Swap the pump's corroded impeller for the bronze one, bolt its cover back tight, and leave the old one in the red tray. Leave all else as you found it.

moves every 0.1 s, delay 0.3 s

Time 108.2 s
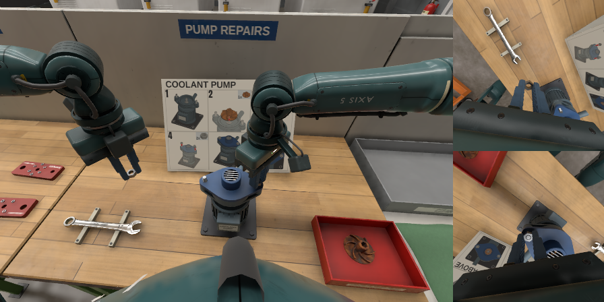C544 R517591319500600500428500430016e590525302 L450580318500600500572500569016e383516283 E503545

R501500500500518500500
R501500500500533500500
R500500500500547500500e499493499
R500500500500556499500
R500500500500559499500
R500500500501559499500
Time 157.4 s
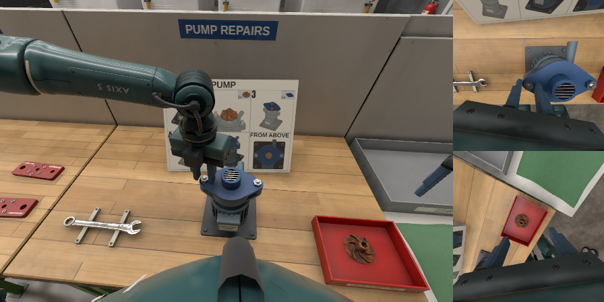C544 R595575293500600500556500417079e635537232 L488592322500600500598500479026e415519309 E503545

L501500500500442501500
L500500500500444500500
L500500500500453500500
L500500500500466500474
L500500500500482500500
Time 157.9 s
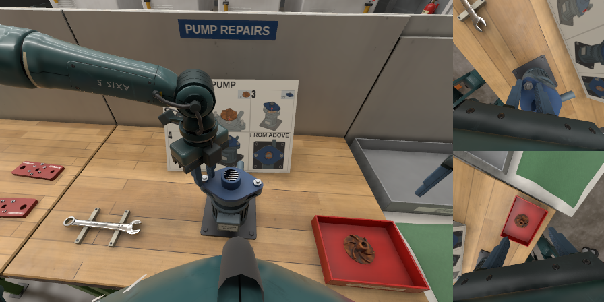C544 R595575293500600500556500417079e635537232 L488592322500600500564500576026e417515308 E503545

L500500500500494500500
hold
L500500500500502500500
L500500500500512500500
L500500500500524500500
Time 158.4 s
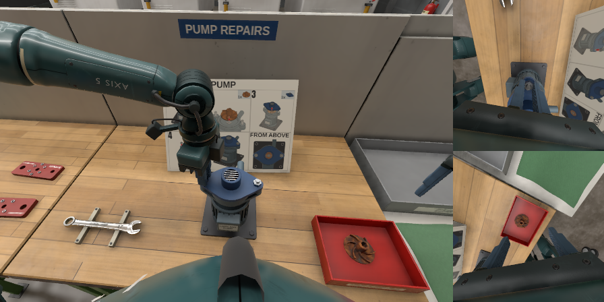C544 R595575293500600500556500417079e635537232 L488592322500600500527500596016e417514308 E503545

L500500500500539500500
L500500500500550500500e499504501
L500500501500555500500
L500500501500556500500
L500500501500556499500
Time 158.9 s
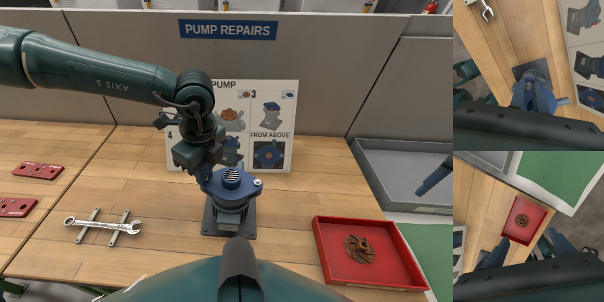C544 R595575293500600500556500417079e635537232 L488592322500600500558500581016e416516308 E503545

L500500501500556499500e498504500
L500500501500556499500
L500500501500557499500
L500500501500557499500
L500500501500556499500
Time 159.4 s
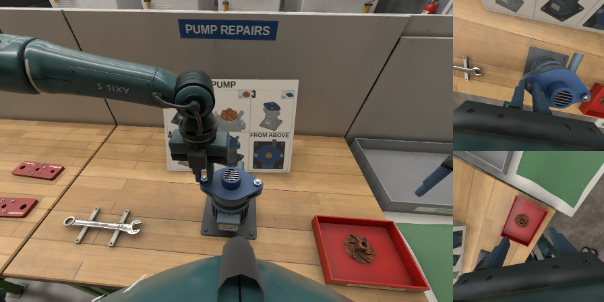C544 R595575293500600500556500417079e635537232 L488592322500600500598500482016e416518309 E503545

L501500501500556499500e498502500
L501500501500556499500
L501500501500556499500
L501500501500556499500
L501500501500557499500
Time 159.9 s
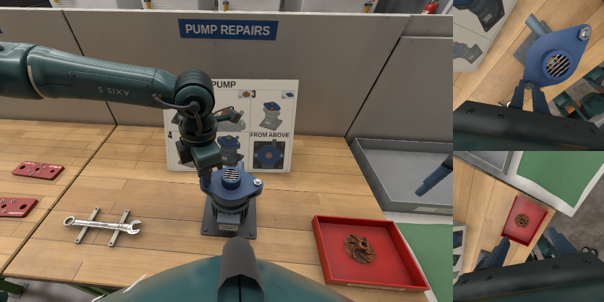C544 R595575293500600500556500417079e635537232 L488592322500600500543500410016e415521309 E503545

L501500500500557500500e498502500
L501500500500556500500
L501500500499556500500
L500500500499556499500
L500500500499557499500e499503500
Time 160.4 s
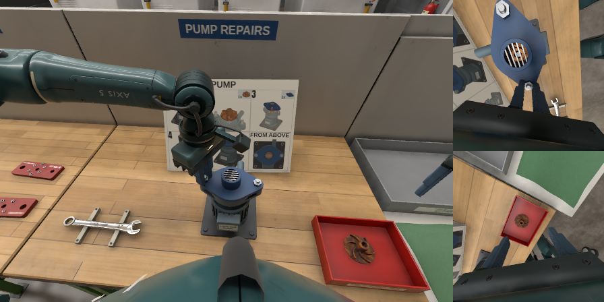C544 R595575293500600500556500417079e635537232 L488592322500600500435500424016e414524309 E503545

L500500500500557500500
L500500500500554500500
L500500500500544500500
L500500500500533500500
L500500500500519500500
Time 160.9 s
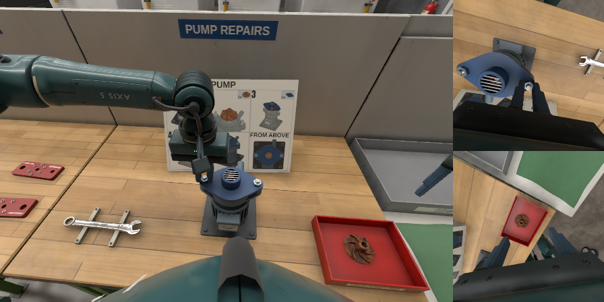C544 R595575293500600500556500417079e635537232 L488592322500600500401500517016e414526310 E503545

hold
hold
L500500500500501500514
hold
hold
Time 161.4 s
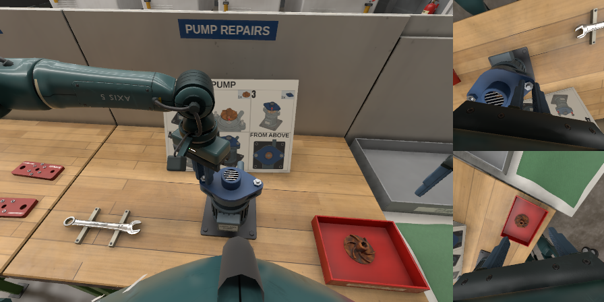C544 R595575293500600500556500417079e635537232 L488592322500600500416500554016e414527310 E503545

hold
L500498500
L500490500
L497481499500499500500
L487477497500490500500e488485492
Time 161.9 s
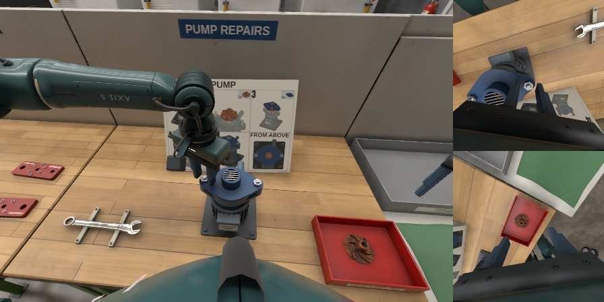C544 R595575293500600500556500417079e635537232 L488592322500600500416500554030e414527310 E503545

L474480495500479500504
L460494492500467500500
L452510490500458500503
L451523490500455500500
L454530490499455500503e461512470
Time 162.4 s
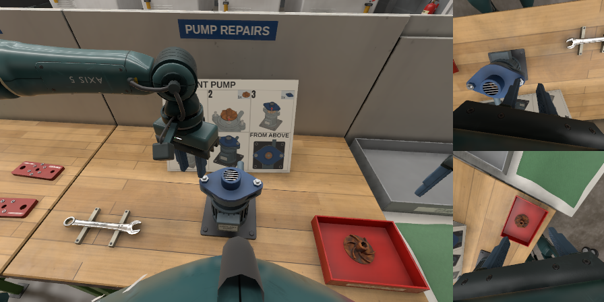C544 R595575293500600500556500417079e635537232 L480583321500600501406500535034e408522306 E503545

L456533490499455500500
L456533491500455501500
L455533491500455501500
L456533491500455500505
L456533491500455500500
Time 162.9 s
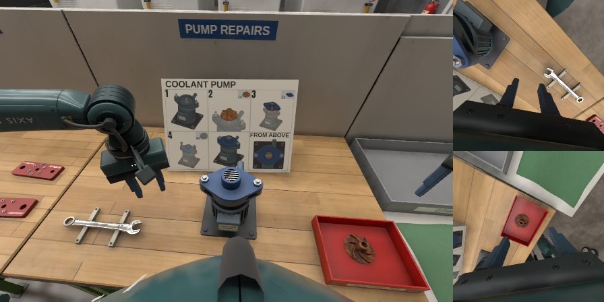C544 R595575293500600500556500417079e635537232 L455597316500600500411500454040e386528291 E503545

L458532491500457500500
L465526493500465501500
L475519495500475501500
L486510498500487500500
L495503499500496500500
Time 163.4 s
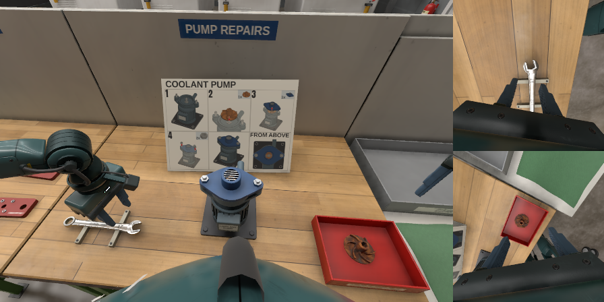C544 R595575293500600500556500417079e635537232 L431614311500600500472500404045e372537271 E503545

hold
hold
L495503501500500500500
L489507501500499500496
L481513501
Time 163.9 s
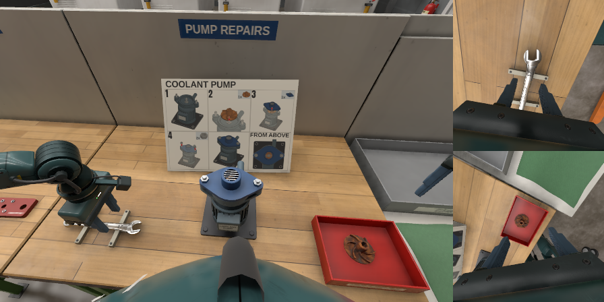C544 R595575293500600500556500417079e635537232 L426618310500600500489500401045e370539265 E503545

L478516501500499500500
L483518500500499500500
L490517500
L496514500
L499509500
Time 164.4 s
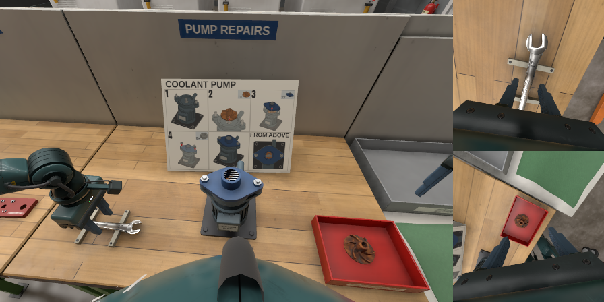C544 R595575293500600500556500417079e635537232 L418624311500600500491500400041e369540261 E503545

L500505500
hold
hold
L500499500500499500460
hold
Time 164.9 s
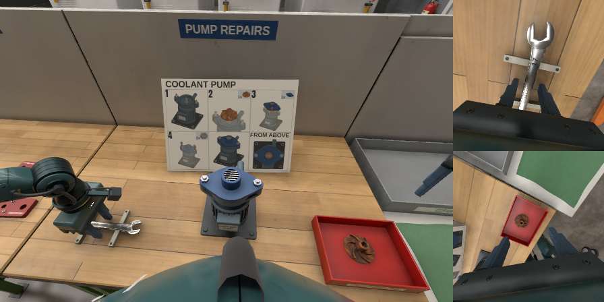C544 R595575293500600500556500417079e635537232 L416630311500600500491500400041e369541262 E503545

L500500500500500500500
hold
hold
hold
hold
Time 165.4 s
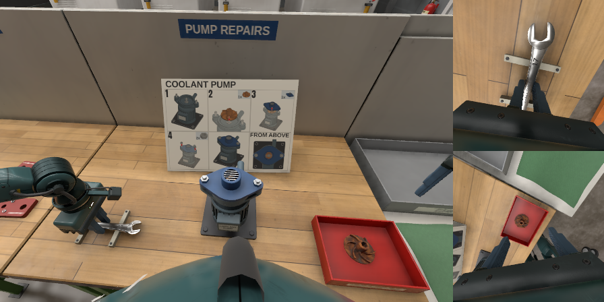C544 R595575293500600500556500417079e635537232 L416629311500600500491500400018e369541262 E503545

hold
L500491500
L502480500500499500500
L510467500500493500500e498492497
L521460497500485500500e499490502
L533458496500476500500
L541460495499470500500
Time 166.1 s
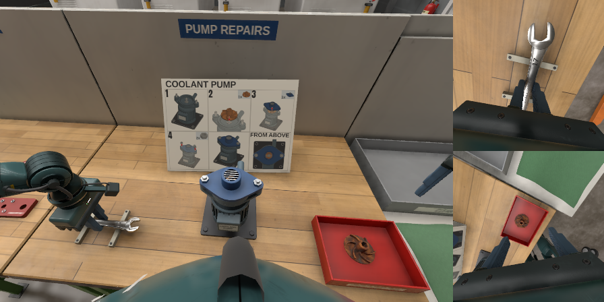C544 R595575293500600500556500417079e635537232 L417625311500600500492500400017e369540260 E503545

L545461495499467500500
L545461494500466500500
L545461494500466500500
L545462495500466500500e525478539
L547466495500465500500e532474541
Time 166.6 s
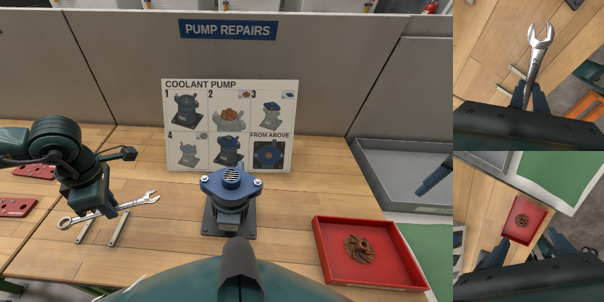C544 R595575293500600500556500417079e635537232 L437602308500600500542500409017e371535269 E503545

L550472494500464500500
L554482494500464500500
L557491494500465500500
L559497494500466500500
L560499494500466499500e560485531
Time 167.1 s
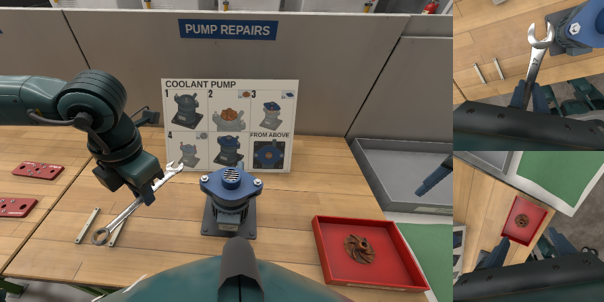C544 R595575293500600500556499417079e635537232 L460585305500600500585501447017e386524290 E503545

L560499493500465499500e561487525
L559499494501465500500e562490519
L560500494501466500500e562493514
L560500494501466499500e562493507
L560499494500466499500e560494502
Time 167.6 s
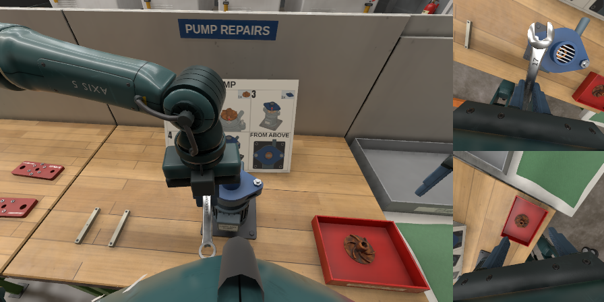C544 R595575293500600500556500417079e635537232 L495582301499600500599501515017e417516309 E503545

L556500494500468499500
L539506497501478499500
L519511499501489499500
L505508501500495499500
hold
